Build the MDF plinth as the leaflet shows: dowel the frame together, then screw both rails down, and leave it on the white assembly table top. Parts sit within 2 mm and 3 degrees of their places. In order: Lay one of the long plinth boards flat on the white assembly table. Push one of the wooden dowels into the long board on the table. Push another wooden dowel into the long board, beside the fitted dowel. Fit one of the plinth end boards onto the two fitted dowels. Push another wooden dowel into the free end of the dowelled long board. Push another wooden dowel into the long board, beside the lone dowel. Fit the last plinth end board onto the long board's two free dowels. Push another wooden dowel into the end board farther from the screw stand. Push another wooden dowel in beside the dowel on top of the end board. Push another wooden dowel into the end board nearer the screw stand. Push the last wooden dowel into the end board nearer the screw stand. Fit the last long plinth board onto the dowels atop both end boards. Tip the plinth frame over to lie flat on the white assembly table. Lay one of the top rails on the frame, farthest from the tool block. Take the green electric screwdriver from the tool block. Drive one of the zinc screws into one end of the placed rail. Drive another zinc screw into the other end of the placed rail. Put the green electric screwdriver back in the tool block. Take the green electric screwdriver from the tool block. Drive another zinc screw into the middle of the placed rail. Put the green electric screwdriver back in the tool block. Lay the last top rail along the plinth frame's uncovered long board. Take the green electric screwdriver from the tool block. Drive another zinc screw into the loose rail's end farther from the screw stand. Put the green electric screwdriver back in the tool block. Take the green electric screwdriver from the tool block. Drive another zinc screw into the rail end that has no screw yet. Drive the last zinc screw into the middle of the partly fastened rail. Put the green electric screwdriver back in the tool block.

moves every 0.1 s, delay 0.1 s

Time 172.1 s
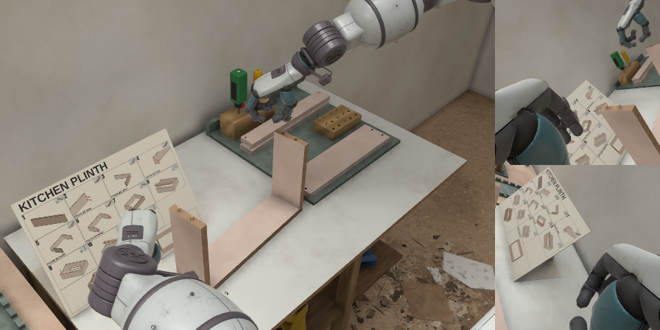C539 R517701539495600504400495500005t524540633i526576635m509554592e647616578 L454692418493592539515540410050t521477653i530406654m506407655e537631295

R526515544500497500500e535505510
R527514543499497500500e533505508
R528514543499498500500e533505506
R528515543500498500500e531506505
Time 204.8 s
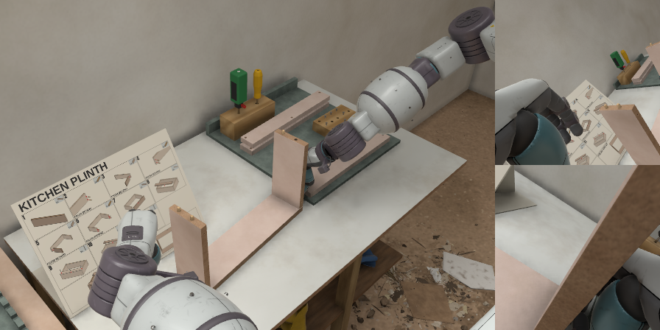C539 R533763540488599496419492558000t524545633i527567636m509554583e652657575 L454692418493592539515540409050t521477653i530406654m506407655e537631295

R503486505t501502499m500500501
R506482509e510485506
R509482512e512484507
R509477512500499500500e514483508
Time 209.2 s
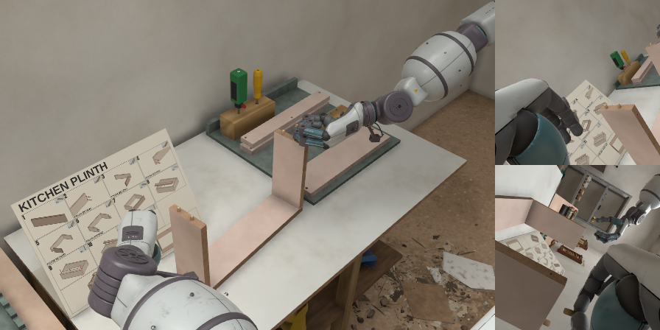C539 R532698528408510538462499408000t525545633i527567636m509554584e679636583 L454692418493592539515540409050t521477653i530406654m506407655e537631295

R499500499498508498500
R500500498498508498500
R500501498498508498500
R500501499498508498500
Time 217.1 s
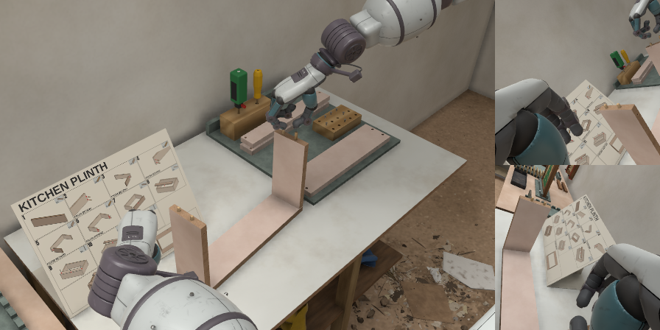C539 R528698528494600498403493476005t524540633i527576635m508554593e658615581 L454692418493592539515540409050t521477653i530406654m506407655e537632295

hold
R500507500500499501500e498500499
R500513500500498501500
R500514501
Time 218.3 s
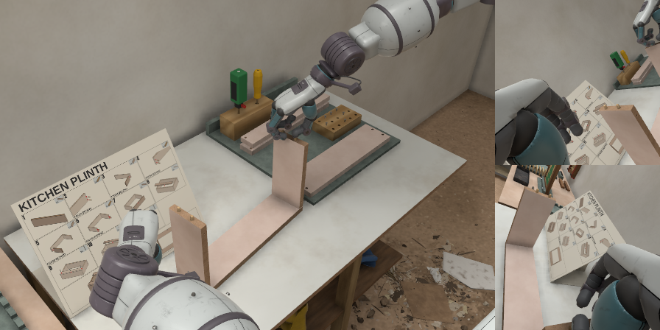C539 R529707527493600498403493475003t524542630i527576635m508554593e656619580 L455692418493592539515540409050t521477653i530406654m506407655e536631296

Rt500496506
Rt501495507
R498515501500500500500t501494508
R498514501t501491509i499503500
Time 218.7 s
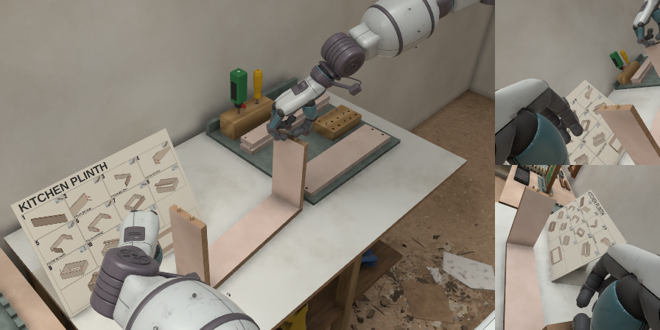C539 R529707527494600498403493475002t523543629i527576635m508554593e656619580 L455692417493592539515540409050t521477653i530406654m506407655e536632296

R499504501t501486509i499507500
R502493502t502481509i499510500e506494501
R508484508500505501500t502476507i499511500
R517478518500510501500t502476504i499511501
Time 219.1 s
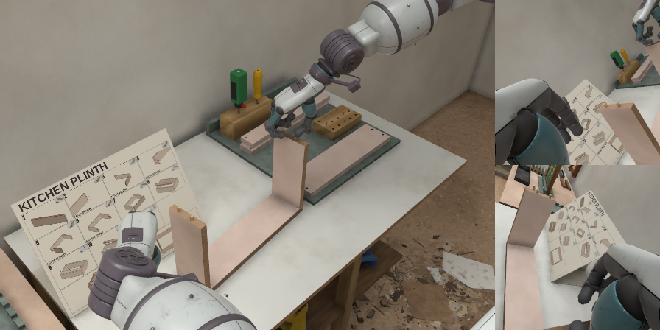C539 R529705528494600498403494476019t524530636i526584635m508554593e656617581 L454693417493592539516539409050t521477653i530406654m506407655e537632295

R527484529500514500500t498488504i498511507
R533498536499516499500t497496508i497510512e541502506
R533509539499518499500t497499512i497510516e540506505
R530514539500518499500t498497511i498508512e538508504
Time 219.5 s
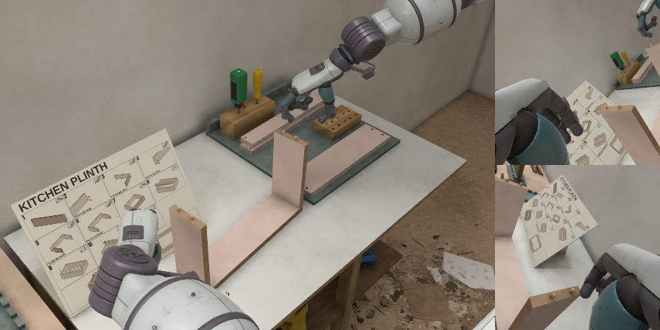C539 R541700541494600499400494498042t523514644i523598645m508554593e671617583 L455692418493592539515540410050t521477653i530406654m506407655e537631295

R529519536500518498500t500494507i499510507e532511502
R527521533500518498500t500490503i500510502e527512501
R525525530500519498500t502490501i500511501e521512500
R523532528500519498500t502488500i500511500e515514500
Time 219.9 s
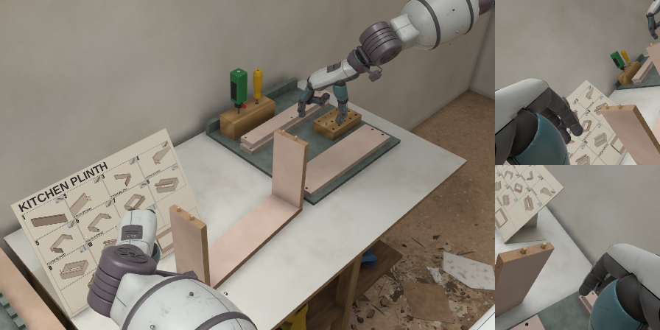C539 R554708556496600499403496525057t522506653i521611655m508554593e686621584 L454692418493592539515540410050t521477653i530406654m506407655e537631295

R519535525501518499500t499487500i500510500e508516499
R518541523501518498500i500508500e504517500
R517542521500518499500e500516499
R517545519500518499500
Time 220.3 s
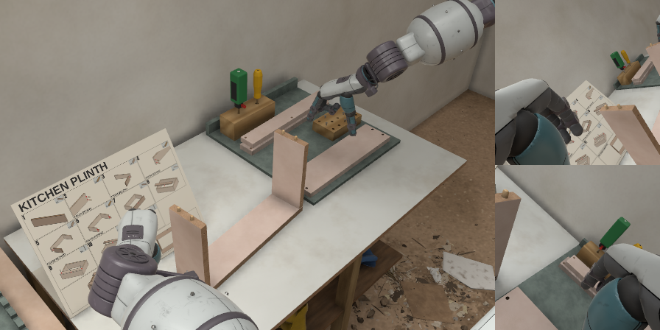C539 R563724567498600500414498551078t522491653i521625654m508554593e691627583 L454692418493592539515540409050t521477653i530406654m506407655e537631295

R514544515501518499500
R511544510501516498500
R505535504500509499500e487514499
R501523501
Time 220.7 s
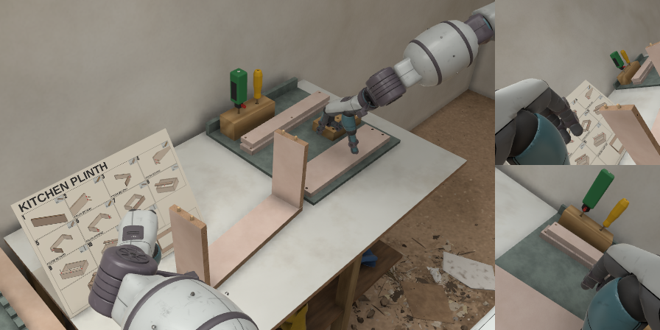C539 R569742572500600500429500571077t521491653i521623655m508554593e689636583 L455692418493592539515540409050t521477653i530406654m506407655e537631296

R500512500
hold
hold
hold
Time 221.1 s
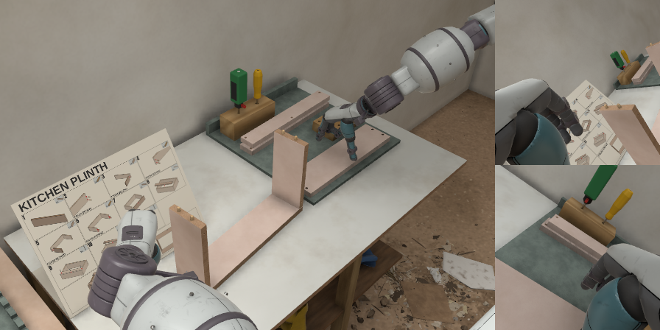C539 R569747573500600500430500571077t521491653i521623655m508554593e687638583 L454692418493592539515540409050t521477653i530406654m506407655e537631296

hold
Rt500499500i502503500m500500505
Rt500498499i506504499m499506526
Rt500496499i508505499m498534552
Rt500496499i508505499m500563553
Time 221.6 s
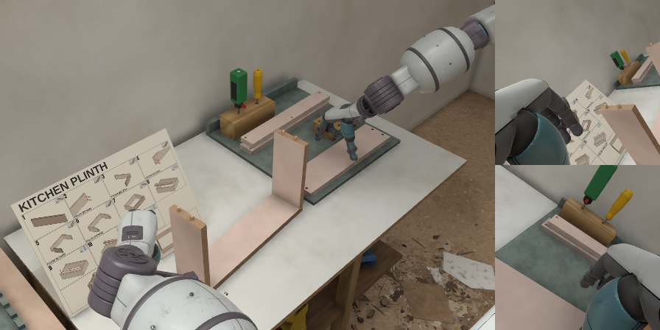C539 R569747573500600500430500571081t521489653i525626654m508555609e687638583 L454692418493592539515540409050t521477653i530406654m506407655e537631296

Ri507503500m500567534
Rm503542510
Rm502521501
hold
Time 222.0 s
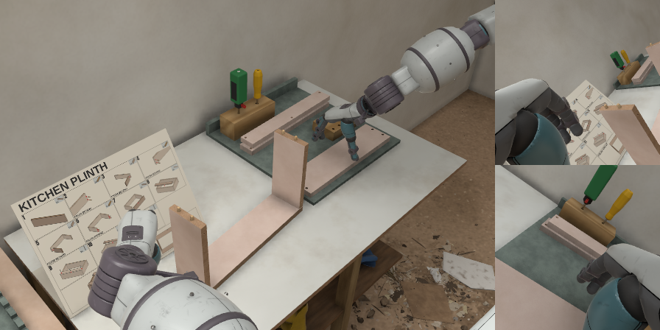C539 R569747573500600500430500571119t521486652i533630654m508624655e687638583 L454692418493592539515540409050t521477653i530406654m506407655e537631296

hold
hold
R500511499500501499500
R500521499500502499500
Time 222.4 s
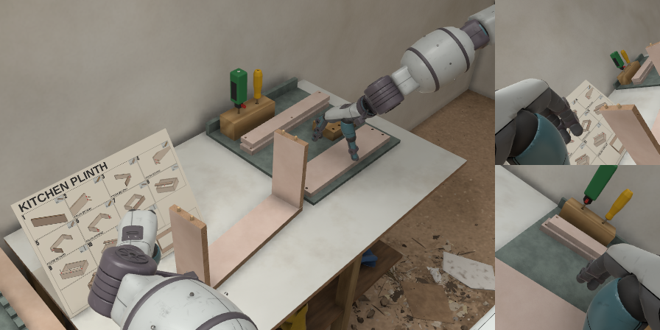C539 R569747573500600500430500571119t521486652i534630654m509630655e687638583 L454692418493592539515540409050t521477653i530406654m506407655e537631296

R500523499
R500519499500499500500
R501515500e495505499
R502513500e495504499
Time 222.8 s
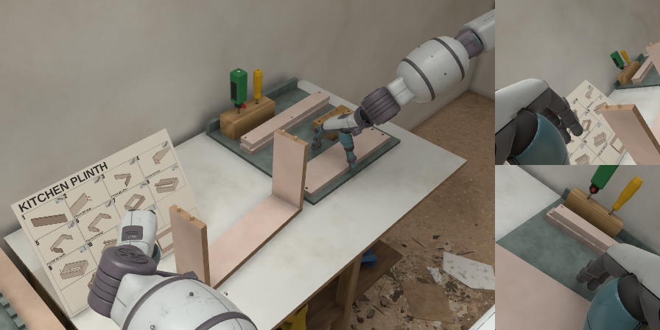C539 R569756572501600500430501571119t521486652i534630654m509630655e683642582 L454692418493592539515540409050t521477653i530406654m506407655e537631296

R500511500e496504499
R499510499500500501500e496505499
R500506499
R501503500
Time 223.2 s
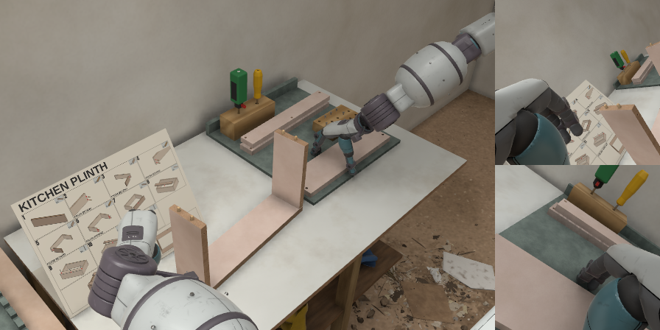C539 R569761572500600500430500571119t521486652i534630654m509630655e681644582 L454692418493592539515540409050t521477653i530406654m506407655e537631296

hold
hold
Rt500506502i500496501m500498500
Rt500509502i500493501m500495500
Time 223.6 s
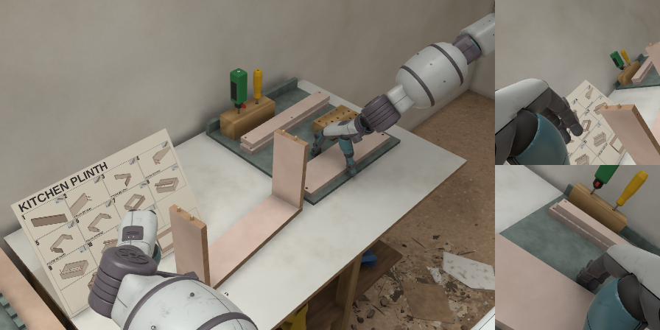C539 R569761572499600501430499571119t521486652i534629654m509630655e682644582 L454692418493592539515540409050t521477653i530406654m506407655e537631296

hold
Rt500505500i500496500m500495500
Rt500503500i500496500m500494501
Rt500503500i500496500
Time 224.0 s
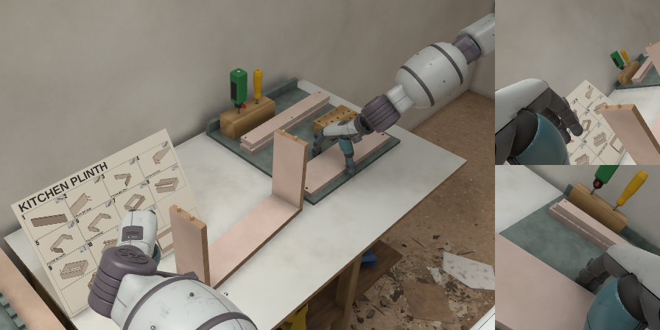C539 R569761572499600500430499571109t521495653i533622655m509627654e682644582 L454692418493592539515540409050t521477653i530406654m506407655e537631296

Rt500504500i500496500m500494501
Rt500504500i500496500m500495500
Rt500499500i500496500
Ri500496500m500495500
Ri500501500m500494500
hold
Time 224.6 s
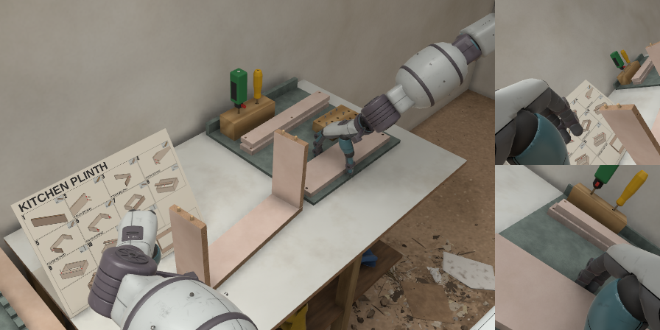C539 R569761572499600501430499571103t521496653i533615655m509623654e682644582 L454692418493592539515540409050t521477653i530406654m506407655e537631296

Rm500494501
Rm500494501
Ri500501500
Rm500495500
Rm500495500
Ri500501500m500495500
Rm500495500
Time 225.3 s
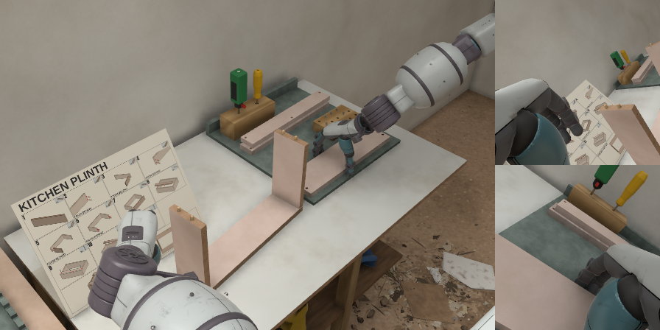C539 R569761572499600501430499571101t521496653i533618655m509616654e682644582 L454692418493592539515540409050t521477653i530406654m506407655e537631296

Rm500495500
Rt500506501i500498500m500497500
Rt501524502i500489501m499489500
Rt502541500i499481501m499481498
Rt502545498i499480501m499477498
Rt502544497i499480500m500476497
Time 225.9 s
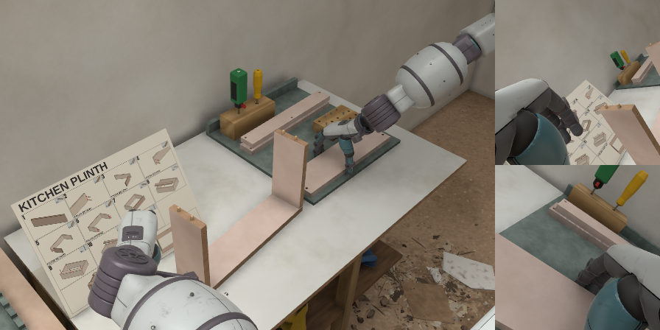C539 R569761572500600500430500571095t521500654i534615655m509615654e682644582 L454692418493592539515540409050t521477653i530406654m506407655e537631296

Rt502544497i499480500
hold
Rm499476497
hold
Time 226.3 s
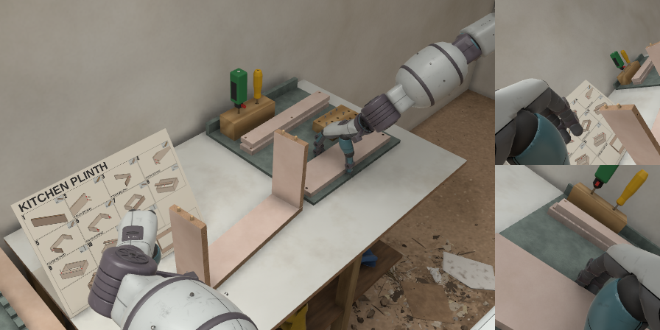C539 R569761572500600500430500571094t522500654i534614655m509614654e682644582 L454692418493592539515540409050t521477653i530406654m506407655e537631296

R500500500 L501500502t500502500i500499500m500498500
R500493500 L506498511502503503500t500506500i500495500m500494500
R500483500 L513495523505506506500t500509500i500492500m500491500
R499473501499500501500 L520492534507508509500t500511501i500489501m500489500
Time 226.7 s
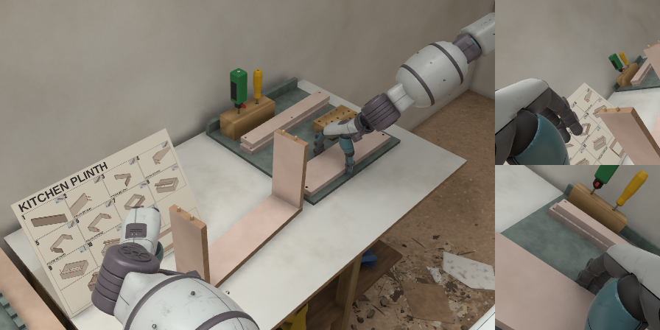C539 R569759572500600500430500571093t522500654i534614655m509614654e682644582 L456692421492591541511542410056t521480653i530404654m506403655e536632296

R499465501497500502500 L524491540508510511500t500511501i500489501m500489500e494507508
R499457501492498505500 L526491542508511512500t500512500i500489500m500489500
R497451501487497508500e531477501 L527491543508511512500t500511500i500489500m500489500e493519511
R493450501485497510500e528478500 L528493544508512512500t500512500i500489500m500489500e494529513
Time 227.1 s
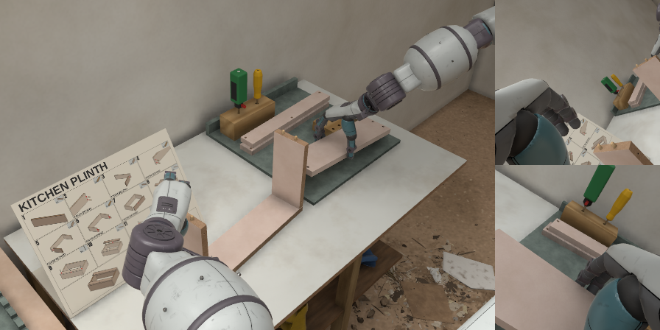C539 R568743572494599492429501570093t522501654i533614655m509614654e690638583 L466687439484583553490552415084t521494654i530390655m505390655e534635299

R489450500485497510500e523482499 L528493542508512513500t500512500i500489500m500489500e495534515
R484451498485497510500e516485499 L529492542508512513500t500511500i500489500m500489500e495535517
R480452497485497510500 L529493542508512512500t500509499i500491499m500491500e494534520
R477455495485497509500 L530494541508512511500e493530522
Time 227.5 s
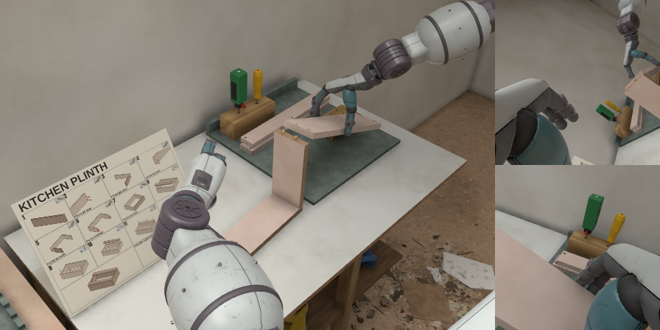C539 R562722571480593470425505566093t522501654i533614655m509614654e700630582 L479683458480573566465557426113t521509653i530375655m505376655e532648305

R475455493485497510500 L531492541509512511500e494531524
R475457490485497510500 L532492540509512511500e496534527
R476459488485498510500 L531494537509512511500e496533528
R476458485486498511500 L530491534509513511500e495527528
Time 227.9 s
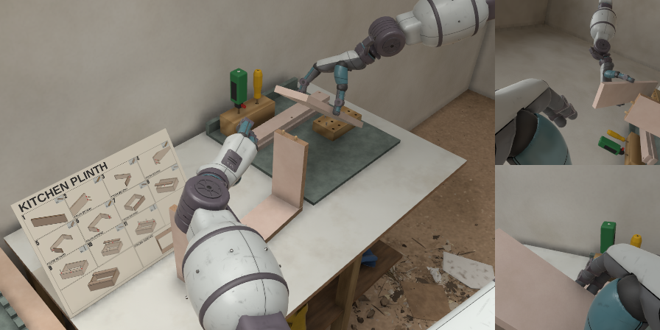C539 R551703566468580449421508561093t521501654i533614655m509614654e700626582 L493679476482560578443558442119t521512652i530372654m505372655e530662316

R479460482486498512500 L529492532509513510500e495525529
R482460480486498512500 L528491530509513510500e496523530
R485461480486498512500 L528492528509513510500e497522530
R489462479486498512500 L526491525510513509500e497520530
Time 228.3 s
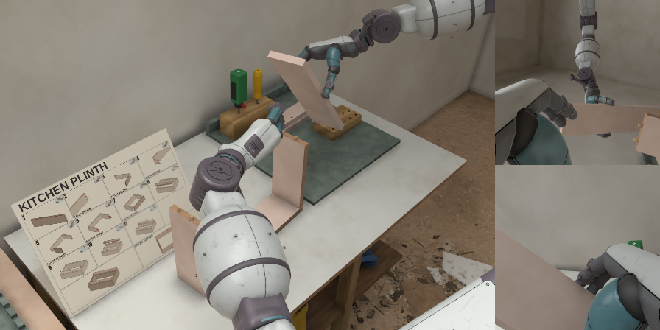C539 R541685558458561433418505557093t521501654i533614655m509614654e698626583 L507675490490546588424554463119t521512652i530372654m505372655e528673328

R493463478486498512500 L525490522510513509500
R497464478486498512500 L523490520509513509500
R501464479486498512500 L522490519509512510500
R507466482485497511500 L521490517510512509500e498510528
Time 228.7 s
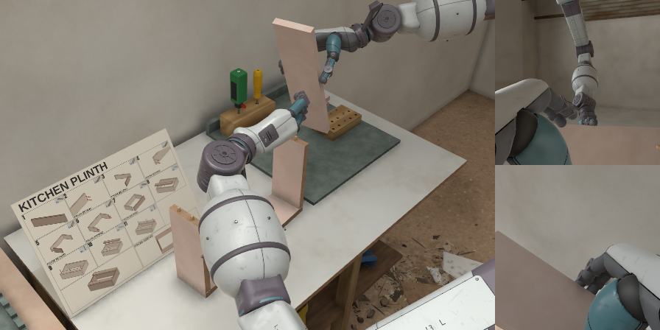C539 R538667548451538422416501554093t520501654i533614655m509614654e700633582 L518670499502532595412546486119t521512652i530372654m505372655e527681341

R512468485485496510500 L520490515510512508500e500513529
R520468487486496509500 L519489513509512509500e504518532
R526468488486496508500 L520490513509511509500
R528469491488496506500 L518488512509510508500
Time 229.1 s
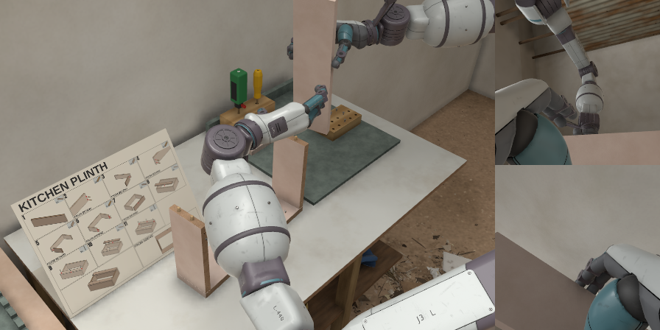C539 R544653541451515414413499549093t520501654i533614655m509614654e706643580 L527665506516519597406534509119t521512652i530372654m505372655e528688354

R527476493491496504500 L517489511508510507500e501508528
R524479495493498503500 L516490510507509507500e504512530
R520483497495499501500 L517489511508510508500e503508531
R516487498 L520486512509511509500
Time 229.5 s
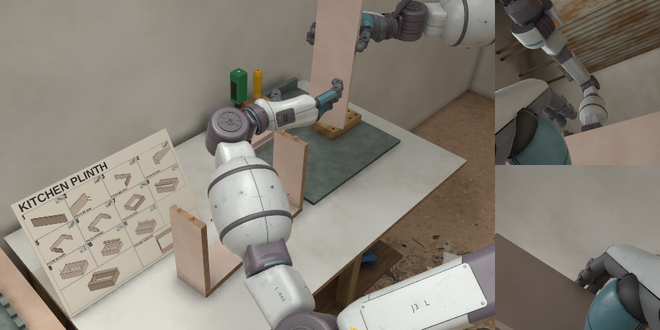C539 R555642538454501411411500546093t520501654i533614655m509614654e716646577 L535660510529509595406521526119t521512652i530372654m505372655e529692367

R509491499500499501500 L522483513509511510500
L522485512509510509500e504505536
L518487510507508507500e506507531
L512492507504506505500
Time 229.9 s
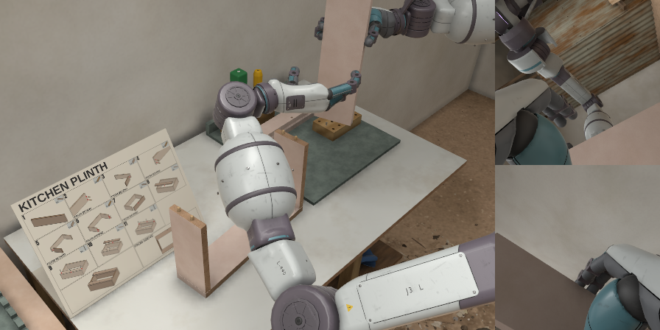C539 R559639538455501411411500545093t520501654i533614655m509614654e720645575 L545653515543501590410504543119t521512652i530372654m505372655e530693381

R500498499 L506494503
hold
L501500499
hold
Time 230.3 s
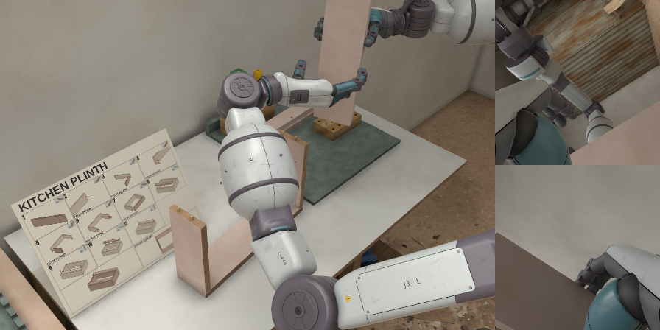C539 R559639538455501411411500545093t520501654i533614655m509614654e720645576 L548651516546500589411500546119t521512652i530372654m505372655e531693387

L500499500
hold
L500499500
R501499500 L500499500
Rt504543497i498479500m500476497
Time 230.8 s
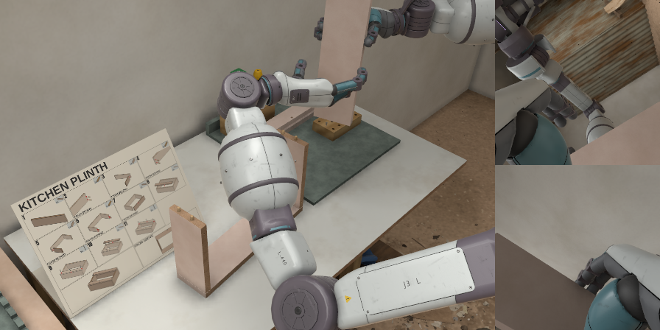C539 R559639538455501411411500545093t520501654i533614655m509614654e720645576 L548651516546500589411500546119t521512652i530372654m505372655e530693387

hold
hold
L505499509501499501500t500495501i499505501m500502500
L510499519501498502500m500504500
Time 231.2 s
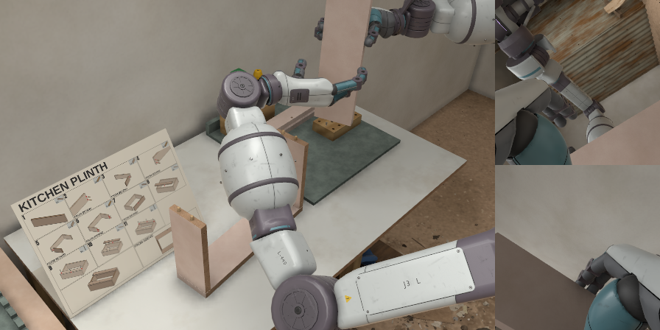C539 R559639538455501411411500545093t520500654i532614655m509614654e720645575 L548651517546500589411500546119t521512652i530372654m505372655e530693387

L513498525t500494502i500502501m501500500
L512499525t500490502i500504501m500502500e501497519
L511500522t500499500i500501500m500502500e501497517
R500499500 L510500519t500496501i500502501m500502500e502498515
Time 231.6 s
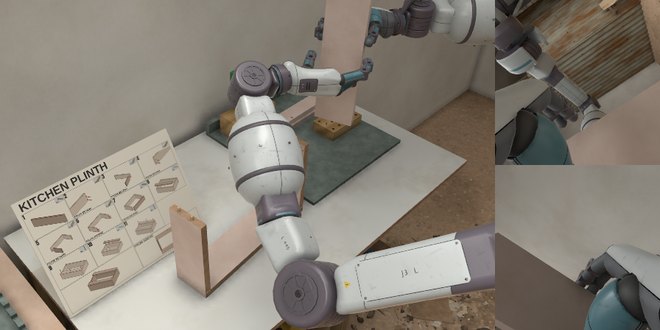C539 R559639538455501411411500545093t520500654i532614655m509614654e720645575 L553650527545500589411498545107t521503655i530377656m506375655e531692394

L508499516t500491501i500505501m500504500e502499514
L507500513t500503499i500499499m500501500e502499511
L505500507t500506499
Lt500508498
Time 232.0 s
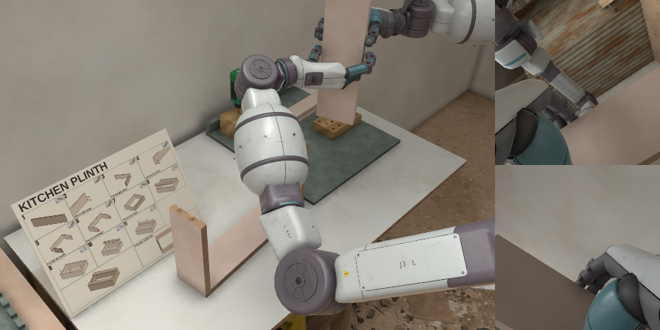C539 R559639538455501411411500545093t521500654i532614655m508614654e721645575 L556651534545500589411498545104t521503654i530380656m506378655e532692401

L500500499
Lt500500499
Lt500499500
hold
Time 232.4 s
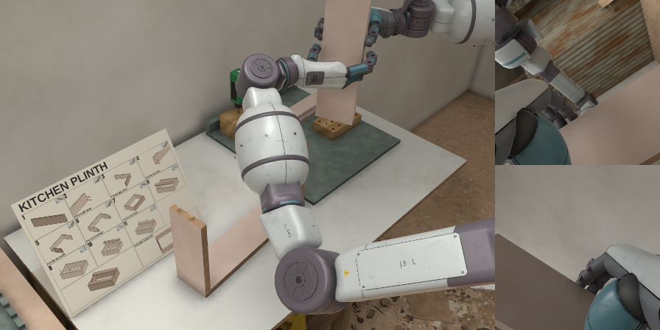C539 R559639538455501411411500545093t521500654i532614655m508614654e720645575 L556650534545500589411498545111t521508653i530377654m506377655e533692401

Lt500495500i500504500m500503500
Lt500494500i500506500m500504500
Lm500504500
Lt500494500i500505500m500505500
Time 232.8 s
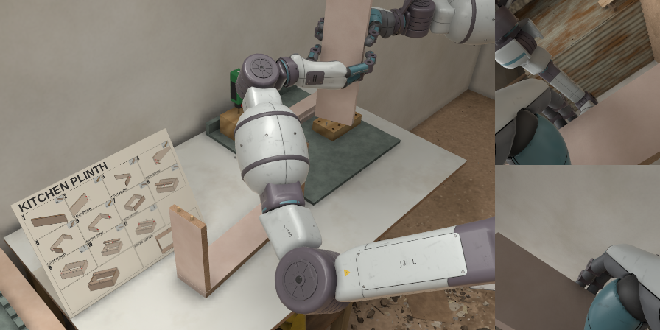C539 R559639538455501411411500545093t521500654i532614655m508614654e720645575 L557650534545500589411498545102t522503653i530382655m506380655e533692401

Lt500499500i500505500m500505500
Li500505500m500505500
Li500500501m500505500
Lt500481501i500510501
Lt501463499i500521500m500509499
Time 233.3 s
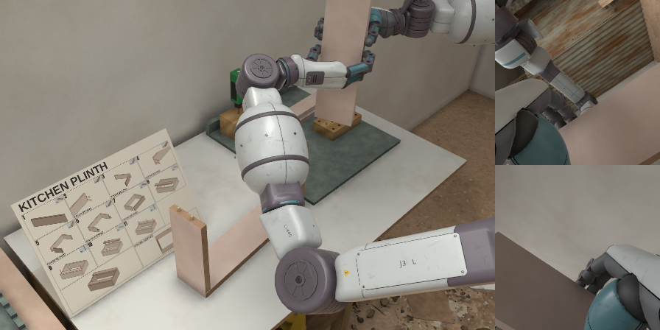C539 R559639538455501411411500545093t521500654i532614655m508614654e720645575 L557650534545500589411498545098t522503653i530385654m506385655e533692401

Lt502449496i500531499m500514499
Lt503451496
Lt503451495i499531499m500516499
Li499531498
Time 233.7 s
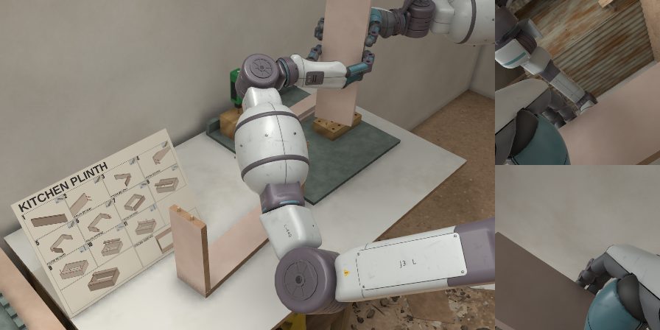C539 R559639538455501411411500545093t521500654i532614655m508614654e720645575 L556650534545500589411498545093t521499653i530386655m506385655e533692401

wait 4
L501500499
hold
hold
R500500500t502533500i500485501m500482499e500505499
R500500501t500511501i500495501m500494500e500506499
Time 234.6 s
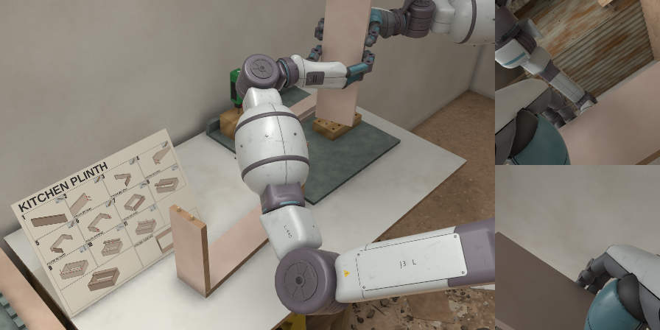C539 R559639538455501411411500545093t521500654i532614655m508614654e721645575 L556650534544500590410498544093t522499653i529386655m506386655e533692401

R501500502t500499500i500501500m500501500e500505499
Re500505499
R501499501i500501500m500501500
R501499501t500501500i500501500m500501500e500505499
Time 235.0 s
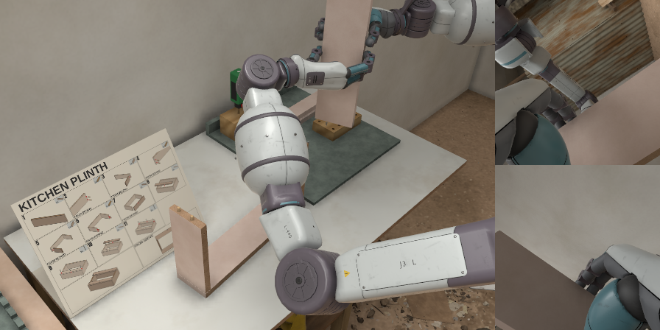C539 R559639538454501411411500546098t520497653i532615655m508615654e721647575 L557651534544500590410498544093t523499653i530385655m506385655e533692401

Rt500498501i500503500m500503500e500506499 Lt500452494
R501501503t501494500i500507500m500509500
R505500510t501492499i501508500m501509500e505504497
R510501519t501496499e509506495
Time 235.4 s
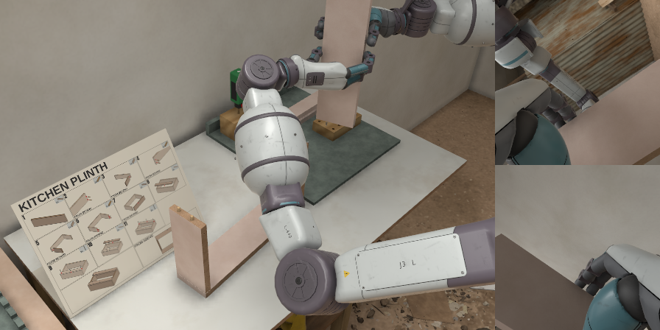C539 R559639539455501411411500545105t520494654i532619655m508619654e721649575 L557651534545500589411498545093t523499653i530385655m506385655e533692401

R514503529501499499500e511510494
R514508535504499499500t500501500e508515494 L500500500500500499500
R504517528510498499500t500501500e496520496 L497493499499497497500
R492526516515497498500e485519500 L493486498497493494500
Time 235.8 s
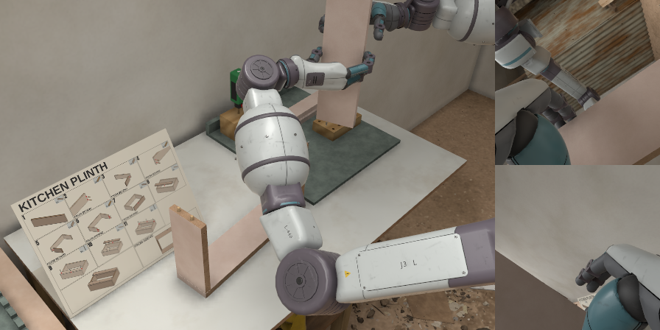C539 R565641551455504411411499545114t521490653i533625655m509625654e725653572 L557651534545500589411498545093t523499653i530385655m506385655e533692401

R485532508517497498500e479515502 L488481496495490491500
R484536506518497498500e480510503 L486478495494489489500t499453495
R486536506519496498500 L486474494495488488500
R488540505519496498500 L487478495495488487500
